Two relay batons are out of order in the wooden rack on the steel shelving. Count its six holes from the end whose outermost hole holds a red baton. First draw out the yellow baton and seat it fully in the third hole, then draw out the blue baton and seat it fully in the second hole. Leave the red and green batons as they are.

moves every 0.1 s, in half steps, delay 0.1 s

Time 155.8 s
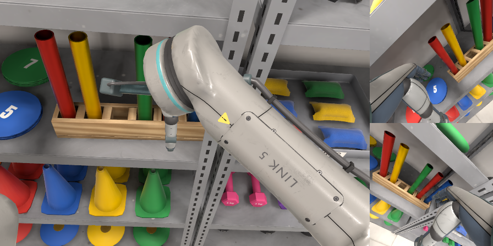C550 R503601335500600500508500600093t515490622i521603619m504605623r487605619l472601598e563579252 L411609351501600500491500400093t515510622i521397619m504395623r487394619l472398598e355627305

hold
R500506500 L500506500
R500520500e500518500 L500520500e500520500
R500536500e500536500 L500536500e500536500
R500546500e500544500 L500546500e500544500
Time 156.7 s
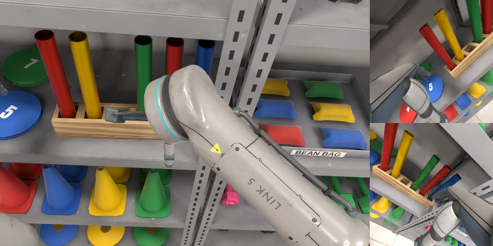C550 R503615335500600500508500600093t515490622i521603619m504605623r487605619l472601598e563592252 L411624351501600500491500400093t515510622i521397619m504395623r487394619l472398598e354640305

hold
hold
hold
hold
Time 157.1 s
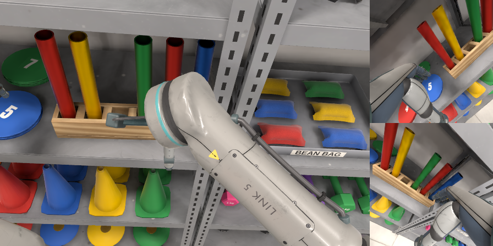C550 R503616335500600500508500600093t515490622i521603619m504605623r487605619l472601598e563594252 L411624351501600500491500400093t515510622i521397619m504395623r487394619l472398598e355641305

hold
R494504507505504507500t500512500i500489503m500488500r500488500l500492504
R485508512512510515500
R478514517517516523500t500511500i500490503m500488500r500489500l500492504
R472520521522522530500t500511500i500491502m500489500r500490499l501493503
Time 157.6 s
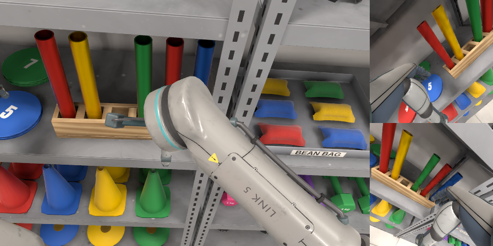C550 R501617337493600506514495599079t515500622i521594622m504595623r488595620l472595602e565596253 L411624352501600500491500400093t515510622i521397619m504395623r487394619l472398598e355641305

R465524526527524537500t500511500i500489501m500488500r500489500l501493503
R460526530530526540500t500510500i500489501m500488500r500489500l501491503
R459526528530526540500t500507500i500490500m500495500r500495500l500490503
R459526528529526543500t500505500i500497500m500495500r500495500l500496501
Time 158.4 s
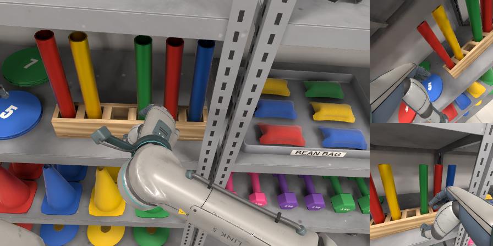C550 R482627350450569553557479580049t515515622i521579623m504578623r488579620l472581607e567606263 L411624351501600500491500400093t515510622i521397619m504395623r487394619l472398598e355641305

R460526530530522546500t501514497i500494499m500496499
R460526530530522546500t499498501i500503500m500502500
R461528532530522544500
R459528533531520542500e438518573
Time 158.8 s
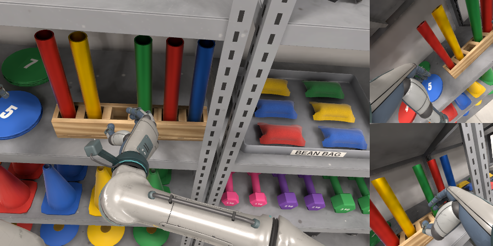C550 R473632357443537573575487565039t515522621i521576623m504576622r488578620l472580607e559609276 L411624351501600500491500400093t515510622i521397619m504395623r487394619l472398598e355641305

R461524532529520538500t500497500e430518569
R464520530523518532500
R469514525517514523500
R477508519512512515500
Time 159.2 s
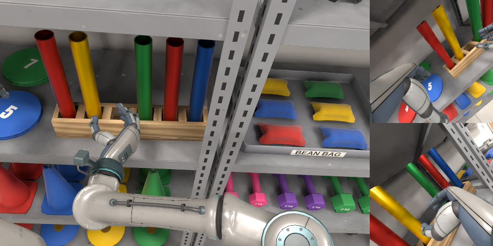C550 R465637365448507585585497552046t515517622i521578623m504578623r488578620l472580607e544612289 L411624352501600500491500400093t515510622i521397619m504395623r487394619l472398598e355641305

R489504511
R497502503
R500500500500500500500
R500500500
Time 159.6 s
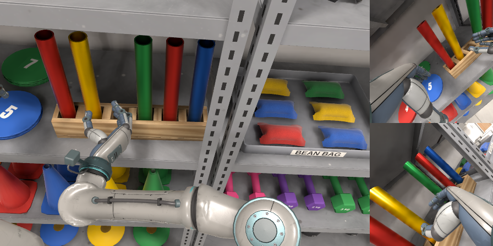C550 R463637367451502587587499549046t515517622i521578623m504578623r488578620l472580607e540612291 L411624352501600500491500400093t515510622i521397619m504395623r487394619l472398598e355641305

hold
hold
hold
R485500512502508499500
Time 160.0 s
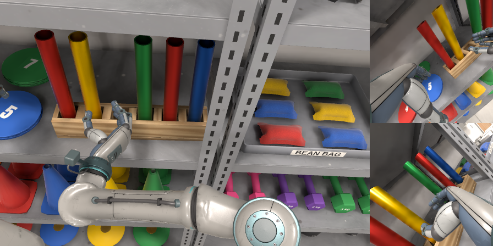C550 R462637367451501587587499549046t515517622i521578623m504578623r488578620l472580607e540612291 L411624352501600500491500400093t515510622i521397619m504395623r487394619l472398598e355641305

R471502526503514501500
R463502537502516499500
R467502542500516500500
R475500537500512500500
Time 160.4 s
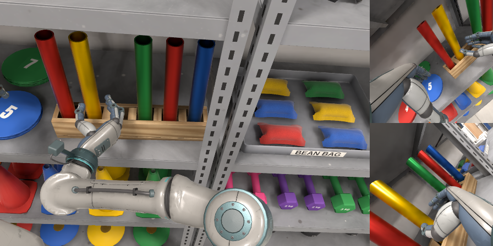C550 R456637374462500592592499538046t515517622i521578623m504578623r488578620l472580607e527613295 L411625352501600500491500400093t515510622i521397619m504395623r487394619l472398598e355641305

R482500530500510500500
R486502526500508500500
R488506524500506500500
R494504517
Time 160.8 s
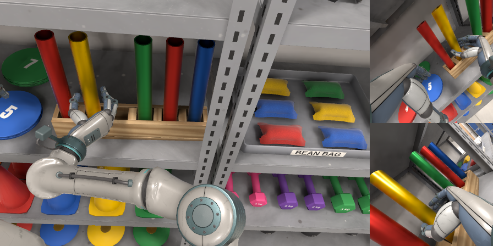C550 R453638381468500595595499532046t515517622i521578623m504578623r488578620l472580607e519615297 L411624351501600500491500400093t515510622i521397619m504395623r487394619l472398598e355641305

R497500510t500505500i500495500m500496500r500495500l500495501
R501496502
R500494500i500495500m500496500r500494500l500495501
R500496500t500504500i500496500m500496500r500494500l500495500
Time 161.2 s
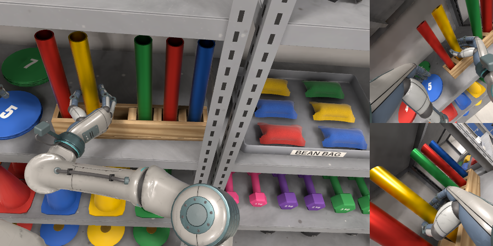C550 R452638382468500595595499532038t515521622i521573623m504574623r488574620l472575608e518616297 L411624351501600500491500400093t515510622i521397619m504395623r487394619l472398598e355641305

Rt500503500i500496500m500496500r500494500l500495500
Rt500503500i500496500m500496500r500494500l500495500
Rt500499500i500496500m500496500r500499500l500493500
Ri500501500m500496500l500494500
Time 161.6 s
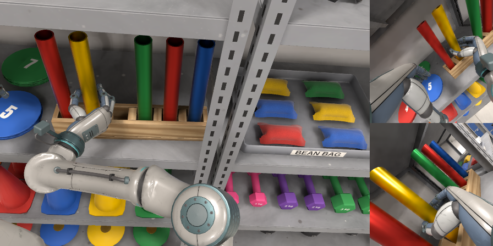C550 R452637382468500595595499532034t515521622i521570623m504570623r488569620l472569608e518616297 L411624351501600500491500400093t515510622i521397619m504395623r487394619l472398598e355641305

Rm500495500l500494500
Rt501508499i500498500m500501500r500497499l501500500
R500496500t501515497i500493499m500500499l500501500
R500478500t502520495i499491499m500499499r500497499
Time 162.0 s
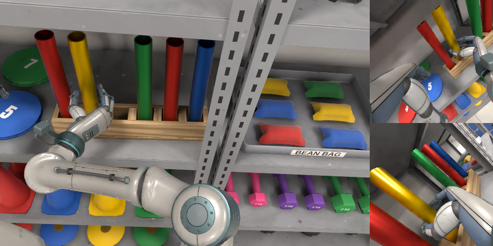C550 R452637382468500595595499532033t515522622i521570623m504570623r487569620l472566608e518616297 L411624352501600500491500400093t515510622i521397619m504395623r487394619l472398598e355642305

R499458498t501517495m500496498l500499500
R499442498t501516496i500491499m500495499
R497432499i500490498
R497442499e506486493
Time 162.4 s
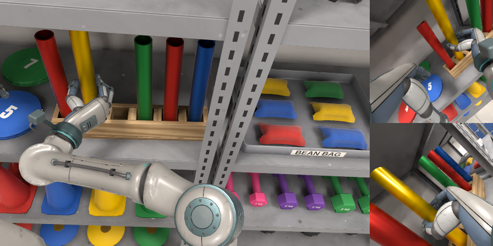C550 R452625382468500595595499532032t515523622i521570623m504570623r487569619l472567608e519611295 L411624352501600500491500400093t515510622i521397619m504395623r487394619l472398598e355641305

R498460501
R501478502
R500492500
hold
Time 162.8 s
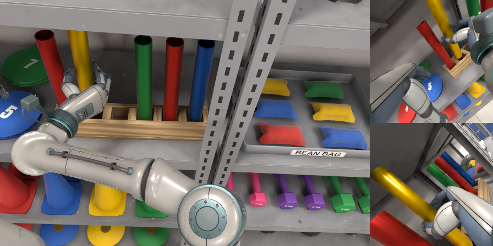C550 R452620382468500595595499532031t516523622i521569623m504569623r487569619l472566608e520610295 L411625352501600500491500400093t515510622i521397619m504395623r487394619l472398598e355641305

hold
R511502500503506497500
R523502500504512494500
R534500500502518495500
R542500499501522497500
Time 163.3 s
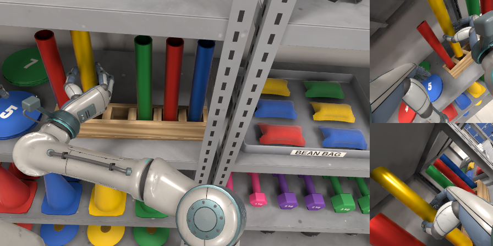C550 R456620382474499596596496526031t516523622i521569623m504569623r487569619l472566608e519608294 L411625352501600500491500400093t515510622i521397619m504395623r487394619l472398598e355641305

R539498500500522500500
R533498503500520500500
R527500503500518500500t499516496l500499500
R525500504500516500500
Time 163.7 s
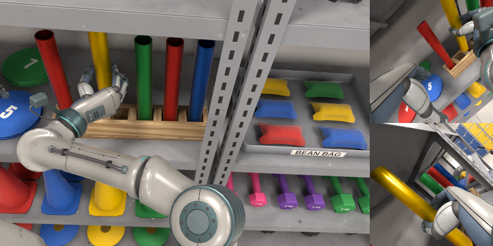C550 R464620382489499599599495511031t516523622i521569623m504569623r487569619l472566608e516606292 L411624352501600500491500400093t515510622i521397619m504395623r487394619l472398598e355641305

R522500502501512502500
R518500502501510502500
R510500503
hold
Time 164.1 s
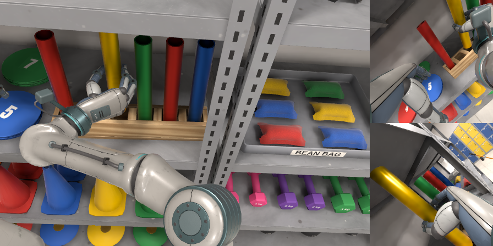C550 R469620383498499600600495502032t515523622i521569623m504569623r487569619l472566608e515605292 L411624352501600500491500400093t515510622i521397619m504395623r487394619l472398598e355641305

hold
hold
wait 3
R501500497496500501500
R502500495494500502500
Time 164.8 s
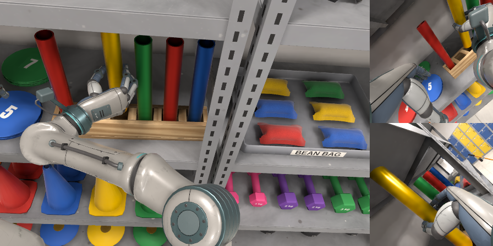C550 R469620383498500600600496502032t515523622i521569623m504569623r487569619l472566608e515605292 L411625352501600500491500400093t515510622i521397619m504395623r487394619l472398598e355641305

R503502497
R502506499498500501500
R500510500
R500510500
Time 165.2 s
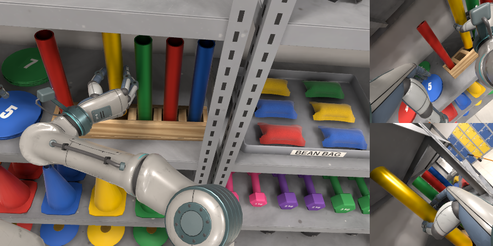C550 R469621382498502600600497502032t515523622i521569623m504569623r487569619l472566608e516605292 L411624352501600500491500400093t515510622i521397619m504395623r487394619l472398598e355641305

R500512500
R500514500
R500514500
R500514500
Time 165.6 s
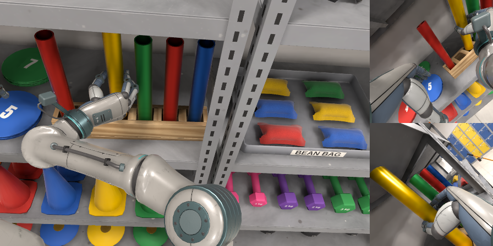C550 R469624383498502600600497502032t515523622i521569623m504569623r487569619l472566608e516606293 L411624352501600500491500400093t515510622i521397619m504395623r487394619l472398598e355641305

R500510500
hold
hold
hold
R499514498
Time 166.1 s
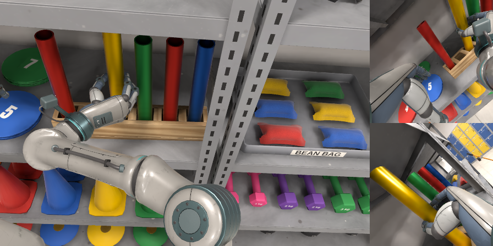C550 R469626383498502600600497502032t515523622i521569623m504569623r487569619l472566608e515607293 L411624352501600500491500400093t515510622i521397619m504395623r487394619l472398598e355641305

R497532499
R498542501
R498544501
R500536500
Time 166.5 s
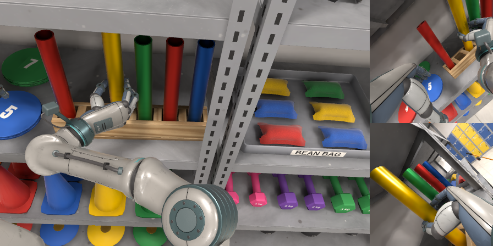C550 R469633382498502600600497502032t515523622i521569623m504569623r487569619l472566608e514609295 L411624352501600500491500400093t515510622i521397619m504395623r487394619l472398598e355641305

R500526500t500512497i500494499r500499500
R500512500t500504500i500498500m500499500
R500504500t500499500i500501500m500501500r500501500l500501500
Rt500497500i500503500m500503500r500503500l500504500
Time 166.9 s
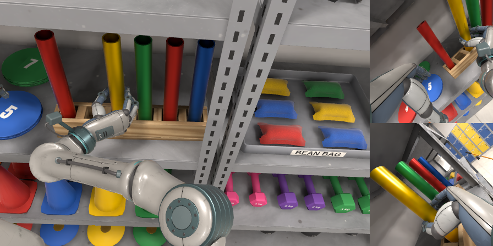C550 R469637382498502600600497502033t515522622i521570623m504569623r487569620l472566608e514611295 L411624352501600500491500400093t515510622i521397619m504395623r487394619l472398598e355641305

Rt500495500i500505500m500506500r500505500l500506500
Rt500495500i500507500m500507500r500508500l500512499
Rt500498500i500505500l500510499
hold
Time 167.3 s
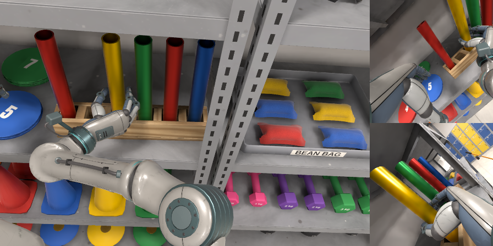C550 R469637382498502600600497502044t515517622i521576623m504576623r487575620l472575608e514611295 L411624351501600500491500400093t515510622i521397619m504395623r487394619l472398598e355641305

hold
hold
Rt500501500
hold
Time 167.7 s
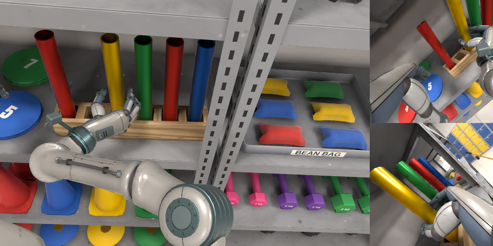C550 R469637382498502600600497502045t515517622i521577623m504577623r487578620l472579607e514611295 L411624352501600500491500400093t515510622i521397619m504395623r487394619l472398598e355641305

hold
hold
R505500490501496504500e520502501
R509500478502490506500
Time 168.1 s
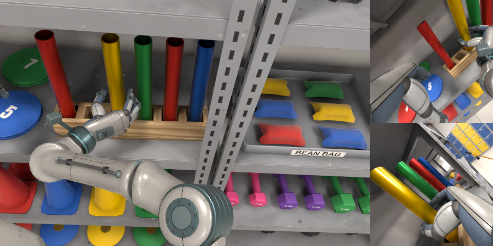C550 R469637382497501600600497503044t515518622i521577623m504577623r487578620l472579607e515611295 L411624352501600500491500400093t515510622i521397619m504395623r487394619l472398598e355641305

R512502470501486504500
R515500467501482504500
R521500464499480503500
R526500462500476500500t500498500i500501500m500501500r500501500l500502500
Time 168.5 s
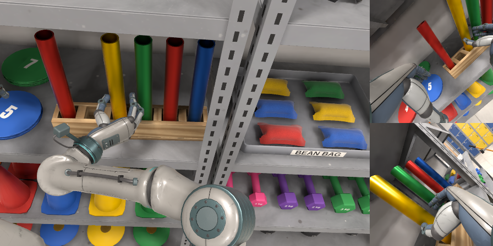C550 R472637375486500599599501514044t515518622i521577623m504577623r487578620l472579607e527608293 L411624351501600500491500400093t515510622i521397619m504395623r487394619l472398598e355642305

R538500458500470500500
R547500455500466500500
R554500456500464500500i500501500
R560502460500462500500
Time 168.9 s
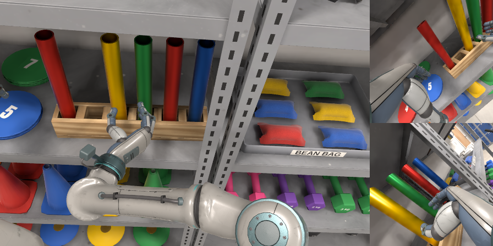C550 R479637366463501593593500537047t515516622i521578623m504578623r487579620l472581607e551610284 L411625352501600500491500400093t515510622i521397619m504395623r487394619l472398598e355642305

R563502463500462500500
R570500463500462500500
R576500459500462500500
R582500456500464500500
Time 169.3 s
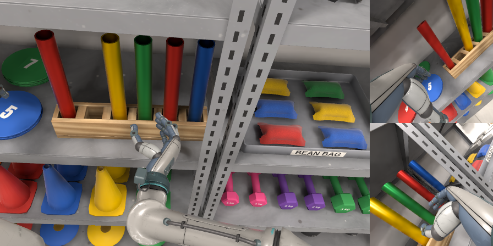C550 R493637357438501579579501562047t515516622i521578623m504578623r487579620l472581607e578622260 L411625352501600500491500400093t515510622i521397619m504395623r487394619l472398598e355642305

R583500458502468499500
R580502463500472500500
R584500466500476500500
R589498471500476500500
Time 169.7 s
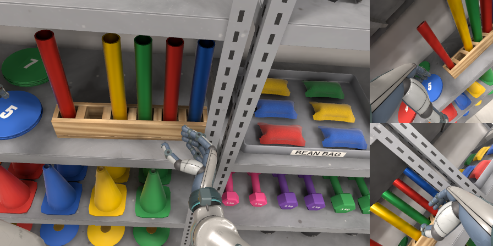C550 R510637348422500563563501578047t515516622i521578623m504578623r487579620l472581607e587634230 L411624351501600500491500400093t515510622i521397619m504395623r487394619l472398598e355642305

R598500476499478498500
R605500484499478498500
R608500498502478499500
R605500512502478499500
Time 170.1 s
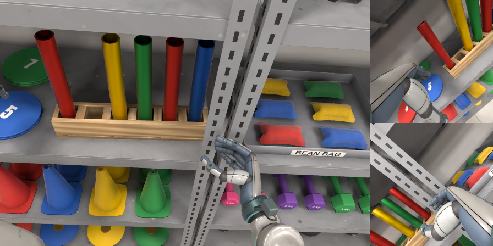C550 R532637343413501549549501587047t515516622i521578623m504578623r487579620l472581607e586640215 L411624351501600500491500400093t515510622i521397619m504395623r487394619l472398598e355642305

R592502528499480498500
R576498544499480498500
R557500566500478500500
R542500584500478500500e504484614
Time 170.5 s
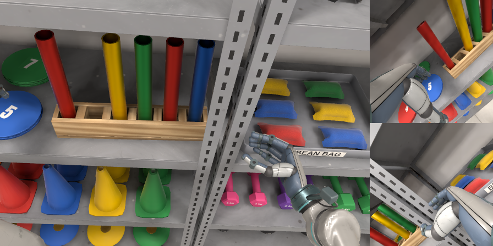C550 R551637350406501535535501594047t515516622i521578623m504578623r487579620l472581607e587637227 L411624351501600500491500400093t515510622i521397619m504395623r487394619l472398598e355641305

R522500592500478500500
R501502589500480500500
R477500581502480499500
R459498573500482500500
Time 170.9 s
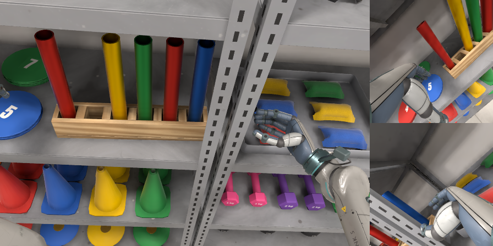C550 R553637369402500518518501598047t515516622i521578623m504578623r487579620l472581607e583635253 L411625352501600500491500400093t515510622i521397619m504395623r487394619l472398598e355641305

R443498564500482500500
R436498552500484500500
R443500536500488500500
R461500521500492500500
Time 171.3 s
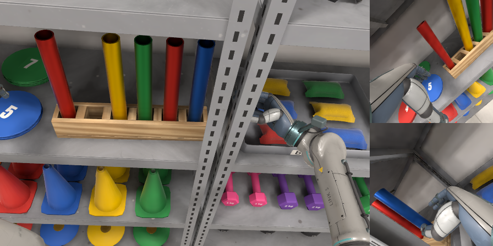C550 R540637381400500504504501600047t515516622i521578623m504578623r487579620l472581607e576636270 L411625352501600500491500400093t515510622i521397619m504395623r487394619l472398598e355641305

R480500510
R494500502
hold
hold
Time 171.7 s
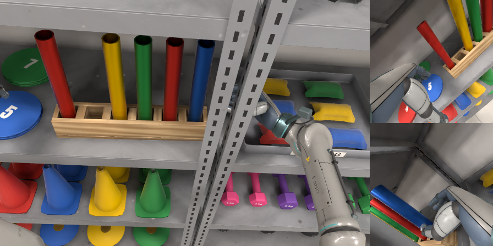C550 R537637383400500501501501600047t515516622i521578623m504578623r487579620l472581607e574636272 L411624352501600500491500400093t515510622i521397619m504395623r487394619l472398598e355641305

hold
hold
hold
R482502509500494500500
R463504516502490499500
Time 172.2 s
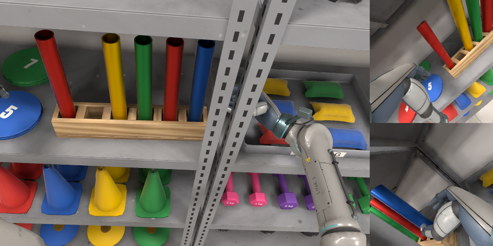C550 R535637383400500500500501600047t515516622i521578623m504578623r487579620l472581607e573636273 L411624351501600500491500400093t515510622i521397619m504395623r487394619l472398598e355641305

R450504515502490499500
R450500508500492500500
R458498501500492500500
R464500496500494500500
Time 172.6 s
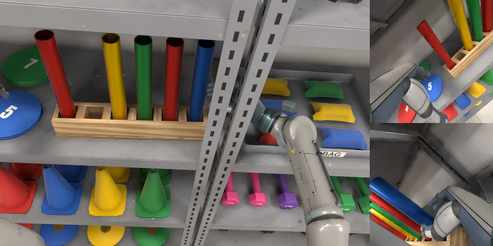C550 R525638385400501492492500600047t515516622i521578623m504578623r487579620l472581607e570636278 L411624352501600500491500400093t515510622i521397619m504395623r487394619l472398598e355641305

R471504498500494500500
R476506498
R483504500500498500500
R491500499t500506500i500495500m500495500r500495500l501495501
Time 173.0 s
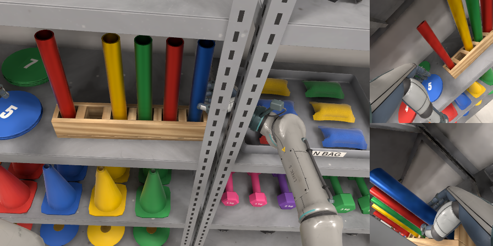C550 R520639384401500489489500599047t515516622i521578623m504578623r487579620l472581607e569636278 L411625352501600500491500400093t515510622i521397619m504395623r487394619l472398598e355641305

R496496500
R500494500i500495500m500494500r500495500l500495501
R500496500t500505500i500494500m500494500r500494500l500494501
Rt500505500i500494500m500494500r500494500l500495500
